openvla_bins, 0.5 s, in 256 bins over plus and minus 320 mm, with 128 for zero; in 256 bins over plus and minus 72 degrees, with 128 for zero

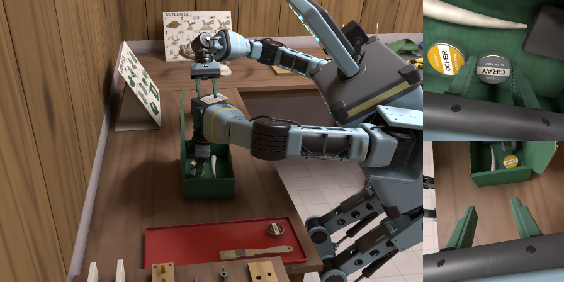R -15 -172 1525, 9 97 -21, -99 7 -12, 48. L -46 105 1394, -14 86 48, 5 49 -87, 46. Base. Camera 791, 1 -87 -49

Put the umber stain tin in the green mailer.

128 128 128 128 128 128 112 128 126 127 128 128 128 130 128 128 128
